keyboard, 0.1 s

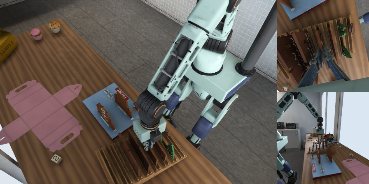R 39 763 338, 0 100 0, 87 0 49, 6. Base. Camera 1690, 0 78 62, 100 0 0

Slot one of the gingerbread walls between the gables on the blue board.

> x3
